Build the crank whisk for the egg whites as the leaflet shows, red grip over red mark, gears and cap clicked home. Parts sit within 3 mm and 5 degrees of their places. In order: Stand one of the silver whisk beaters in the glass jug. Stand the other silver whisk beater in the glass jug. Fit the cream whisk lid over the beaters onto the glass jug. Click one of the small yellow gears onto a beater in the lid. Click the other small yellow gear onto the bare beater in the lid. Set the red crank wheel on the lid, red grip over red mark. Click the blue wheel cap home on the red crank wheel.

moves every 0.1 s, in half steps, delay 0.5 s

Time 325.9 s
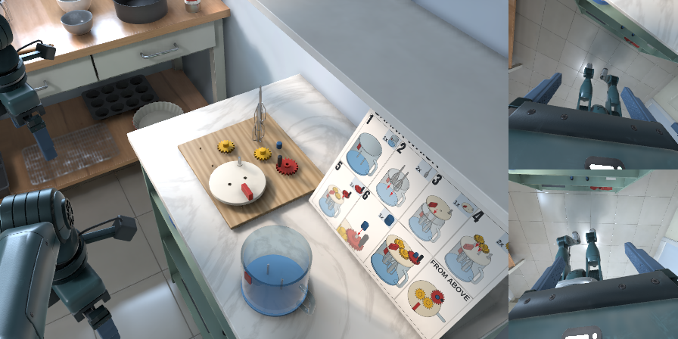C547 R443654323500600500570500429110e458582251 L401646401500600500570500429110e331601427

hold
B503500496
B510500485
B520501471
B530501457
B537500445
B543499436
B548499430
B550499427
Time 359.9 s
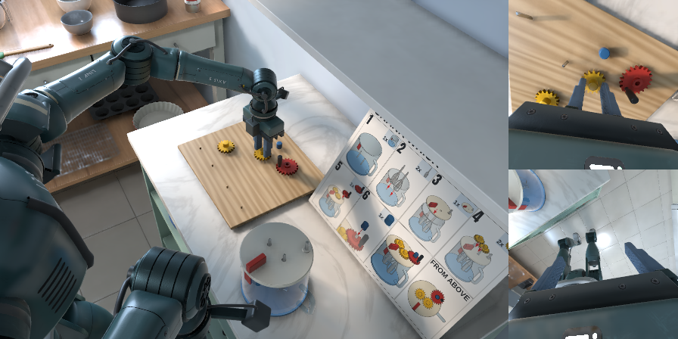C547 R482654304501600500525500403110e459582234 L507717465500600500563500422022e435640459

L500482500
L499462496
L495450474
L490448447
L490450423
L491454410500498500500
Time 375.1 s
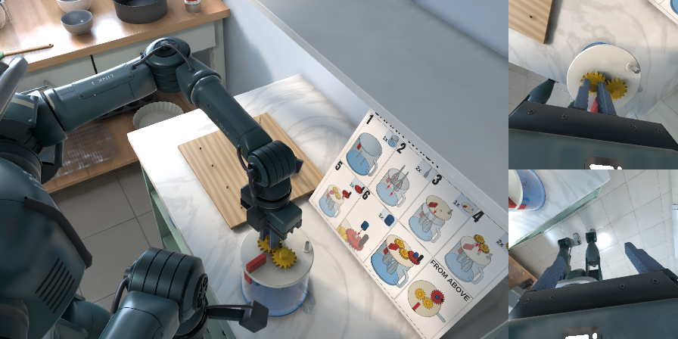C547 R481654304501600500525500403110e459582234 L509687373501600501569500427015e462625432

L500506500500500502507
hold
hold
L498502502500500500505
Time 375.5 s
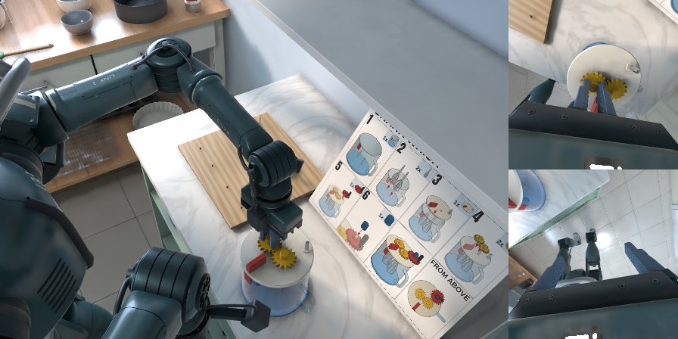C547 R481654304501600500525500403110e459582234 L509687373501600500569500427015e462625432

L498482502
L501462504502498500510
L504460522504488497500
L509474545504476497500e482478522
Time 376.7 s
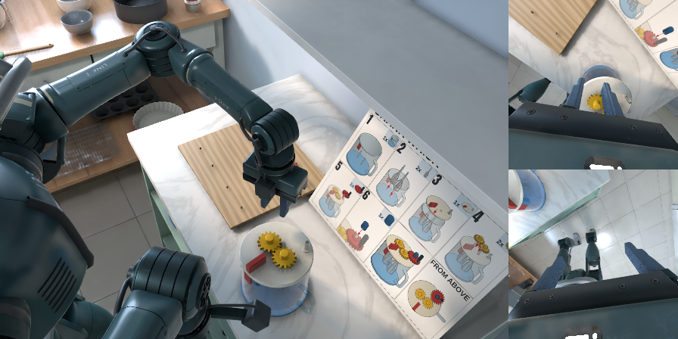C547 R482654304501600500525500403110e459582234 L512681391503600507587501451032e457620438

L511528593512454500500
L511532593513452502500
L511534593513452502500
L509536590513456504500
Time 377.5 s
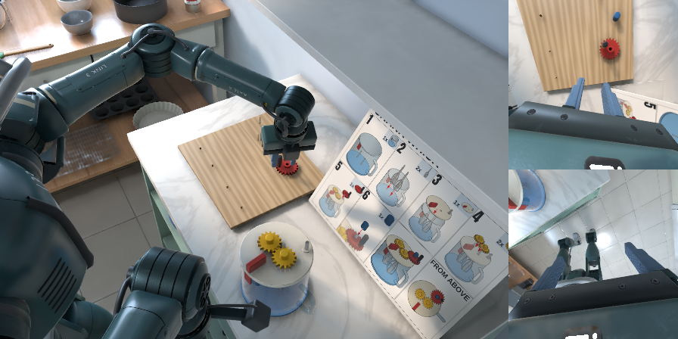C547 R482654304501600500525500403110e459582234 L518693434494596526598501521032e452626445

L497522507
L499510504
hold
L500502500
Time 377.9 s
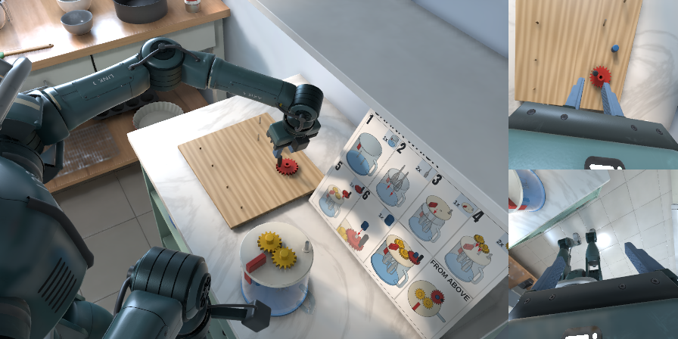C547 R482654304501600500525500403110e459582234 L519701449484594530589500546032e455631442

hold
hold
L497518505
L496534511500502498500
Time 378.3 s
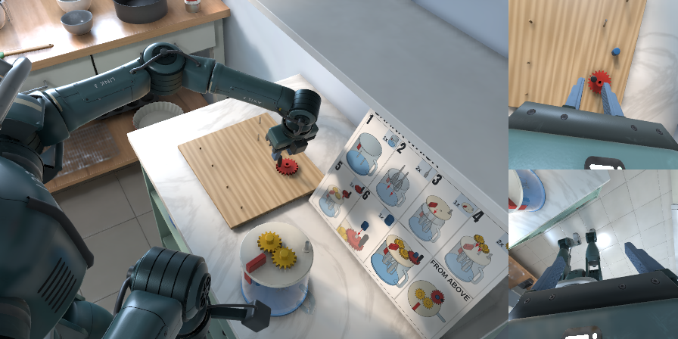C547 R482654304501600500525500403110e459582234 L519705451484594530589500546032e455634442

L494536513
L496526509500500500468
L497516505
hold
L500502500
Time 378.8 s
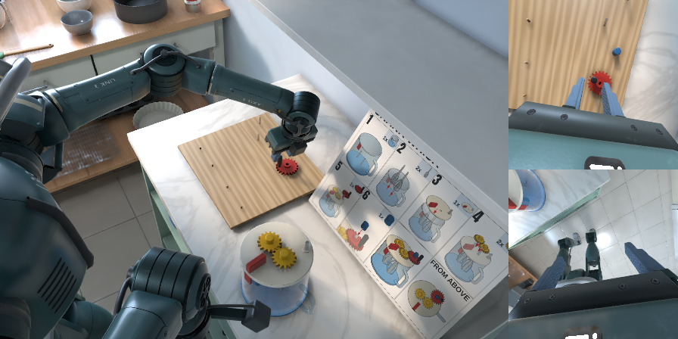C547 R482654304501600500525500403110e459582234 L518708451484594530589500546032e455635442

hold
hold
hold
hold
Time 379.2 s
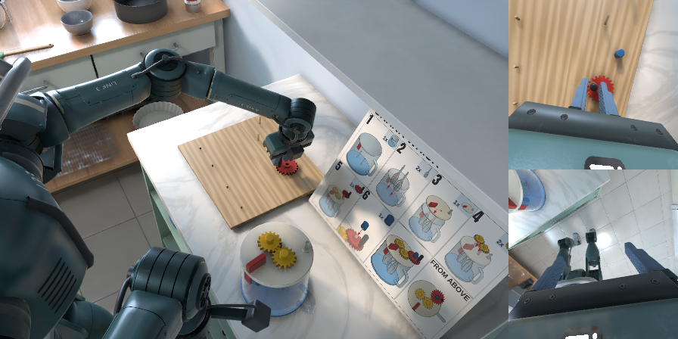C547 R482654304501600500525500403110e459582234 L518713453484594530589500546016e455638443

L500482500e496482503
L497462496500498500500
L490452481500484500500
L480456461500468500500
L474458440500452500500
L472460426500442500500
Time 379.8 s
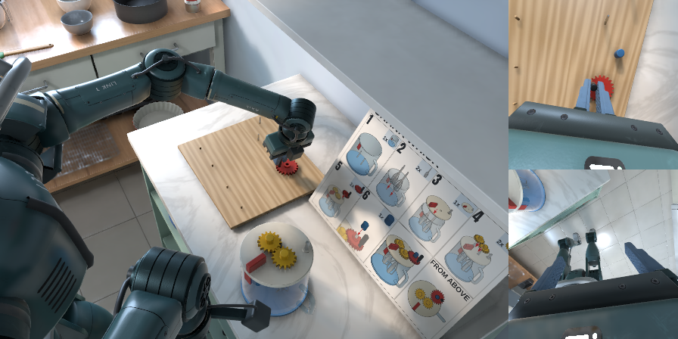C547 R482654304501600500525500403110e459582234 L517713453484594530589500546011e455638443

L473462420500438502500
L476462417498438502500
L480462414498436500500
L484462414500436500500
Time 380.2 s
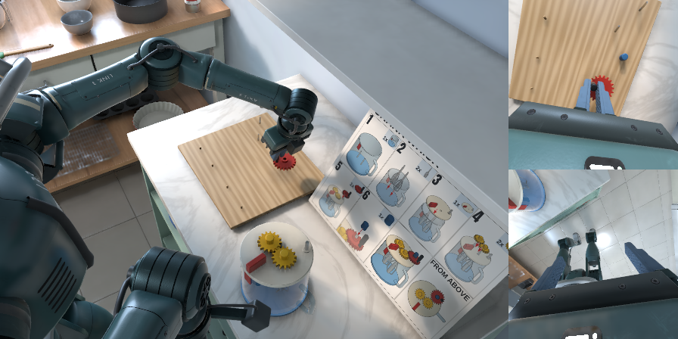C547 R482654304500600500525500403110e459582234 L515703447480594528580499560011e454632444

L490464416500438502500
L494466416500438502500
L500464414500436500500
L504462416500436500500e511484484
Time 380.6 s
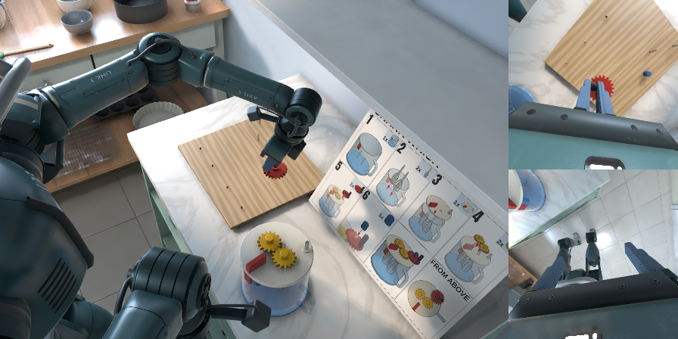C547 R482654304500600500525500403110e459582234 L509695430470594515545500589011e454629443

L512462414498436500500e514482479
L517464415500438500500e514482477
L523464418500438500500e516482475
L532464421500438500500
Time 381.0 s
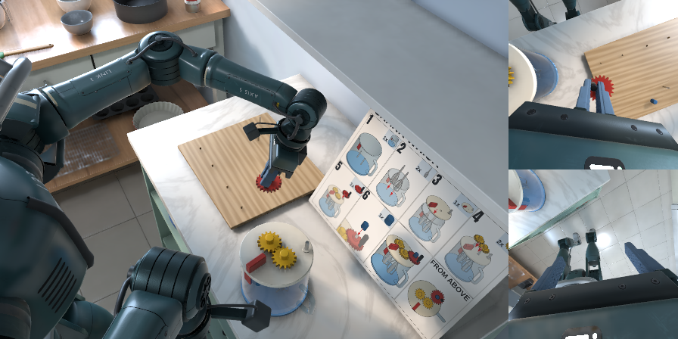C547 R482654304500600500525500403110e459582234 L507687411466594500499499600011e456627440

L540464423500436500500
L547466424500436500500
L554470431500436500500
L558476440500440500500
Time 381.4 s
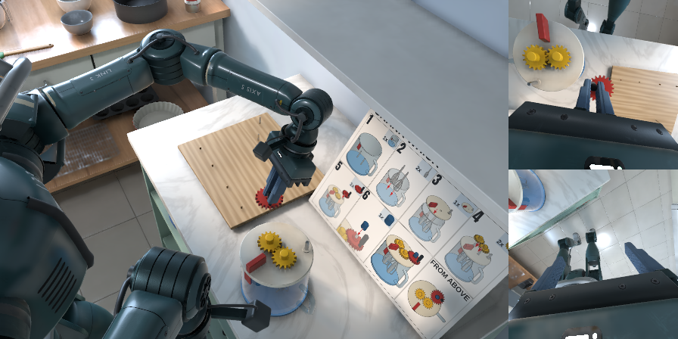C547 R482654304500600500525500403110e459582234 L510679392470594485453499589011e459623436

L556488453500448500500
L547502469500460500500
L528516485500478498500
L509526496500492498500
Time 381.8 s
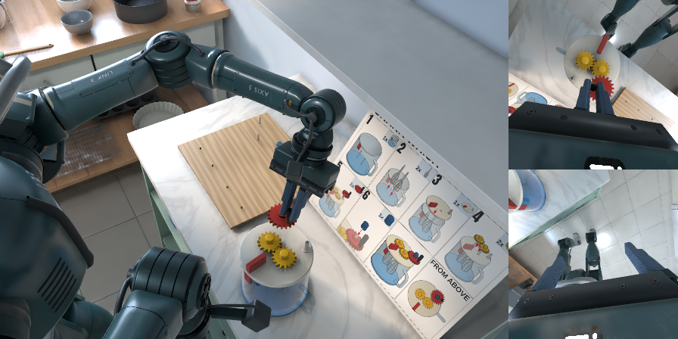C547 R482654304501600500525500403110e459582234 L519671376480594473418499557011e463619428

L500524500
L498516502
L500508500
L500506500
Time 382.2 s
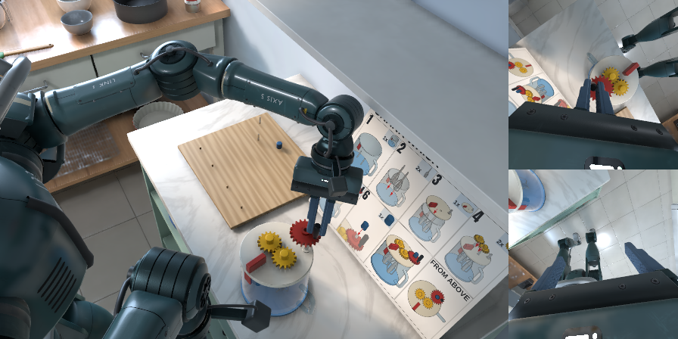C547 R482654304501600500525500403110e459582234 L530669366491594468403499525011e467618418

hold
hold
hold
L503500504
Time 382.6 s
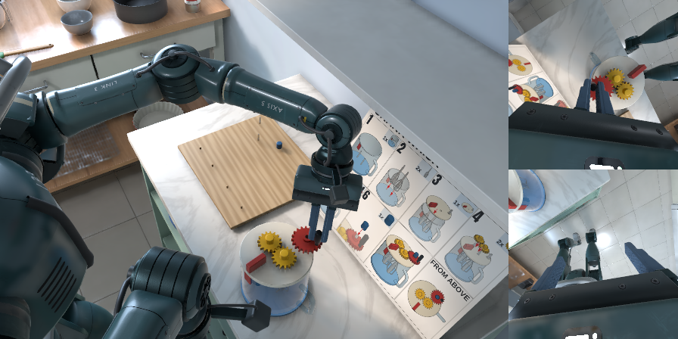C547 R482654304501600500525500403110e459582234 L530674366492594468403500524011e468620419

L503504507500498500500
L503514506
L500524502
L500528500
L500526500
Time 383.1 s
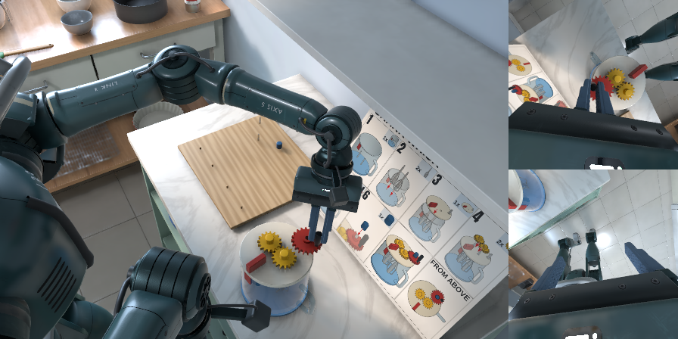C547 R482654304501600500525500403110e459582234 L531674366492594468403500524011e468621419

L500520500
L500514500
L500508500
hold
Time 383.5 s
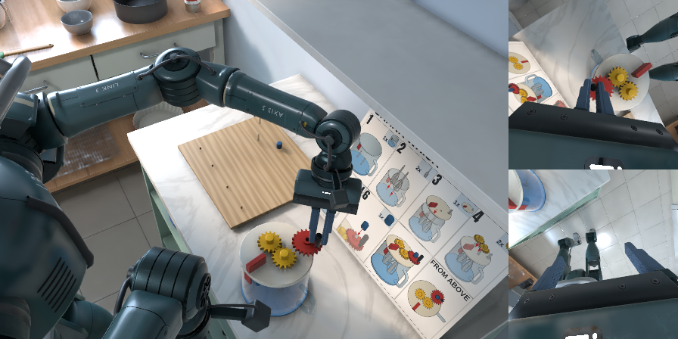C547 R482654304501600500525500403110e459582234 L531678367492594468403500523011e468622419

hold
L500504500500500500510
L500504500500500500507
hold
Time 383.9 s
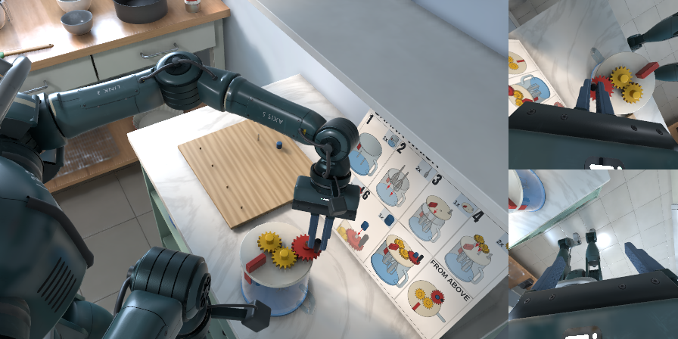C547 R482654304501600500525500403110e459582234 L531682367492594468403500523011e468624419

hold
L500484502500500500506
L501460508
L494454523500496500511
L482468546500486500500
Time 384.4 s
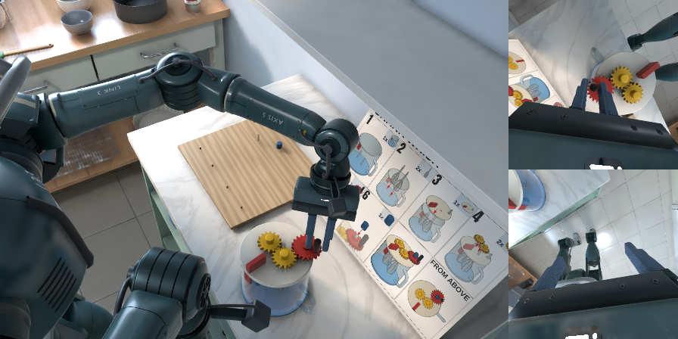C547 R482654304501600500525500403110e459582234 L531682367492594468403500523021e468625419

L471490571500476500500
L464508588500468500500
L462518599500464500500
L464524602500464500500
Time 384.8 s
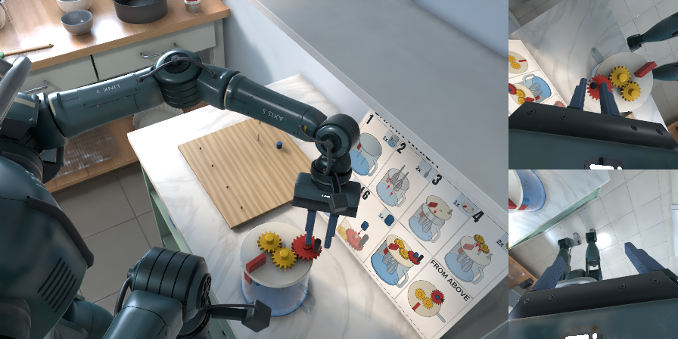C547 R482654304500600500525500403110e459582234 L531678368492594468403500523024e468623419

L470526601498464500500
L473528603498462502500e434506561
L475530602500464502500e438504550
L479530604500464500500
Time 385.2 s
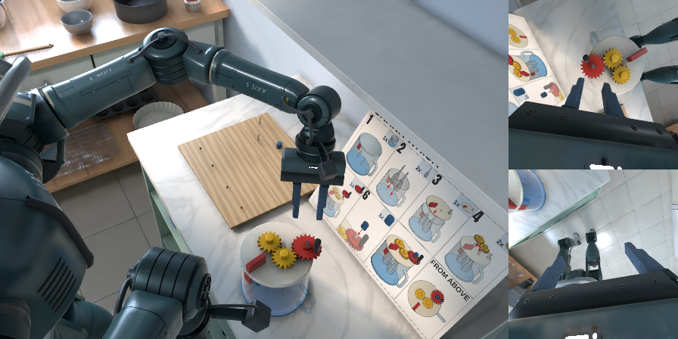C547 R482654304500600500525500403110e459582234 L526675382498594467400500507033e460620434

L481532605500462500500
L483532607500462500500
L487532606500464500500
L491532605500464500500
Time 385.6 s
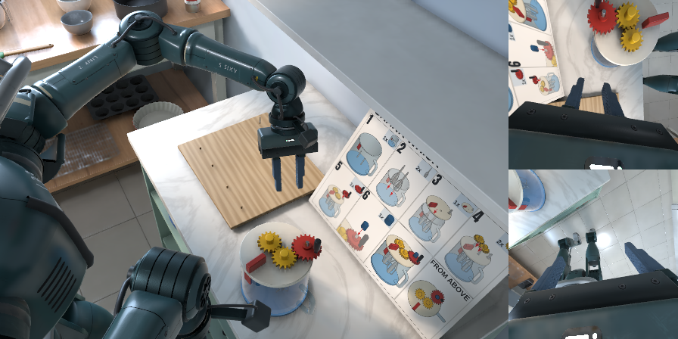C547 R482654304500600500525500403110e459582234 L519681404507594467402500478033e445621451

L492534607500464500500
L494536607500462500500
L499536604500462500500
L503538603500464500500
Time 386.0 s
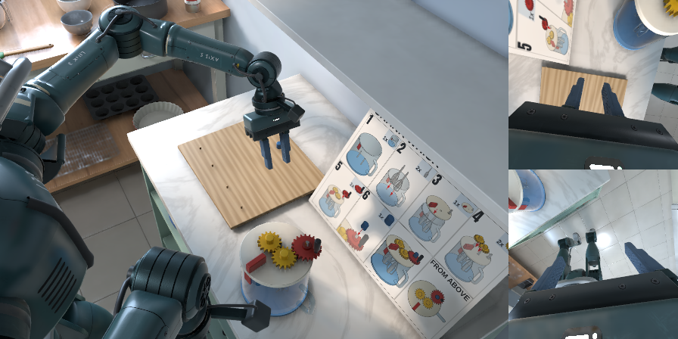C547 R482654304500600500525500403110e459582234 L514688428516594470412500452033e432624460

L506540597500468500500
L509542582500472500500e519520492
L512542555500480500500e526516489
L514538520
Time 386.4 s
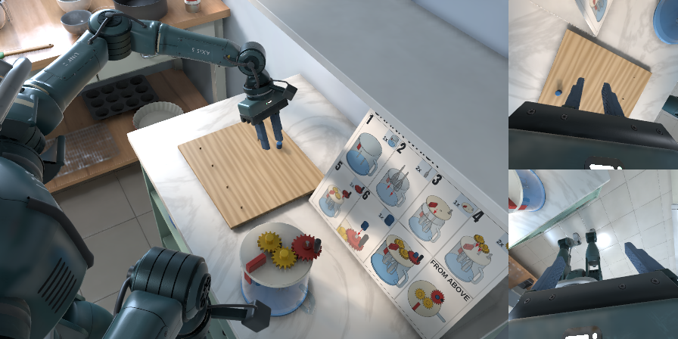C547 R482654304501600500525500403110e459582234 L513695451524594476429500430033e425628464

L510530500
L506516497
L504506499
hold
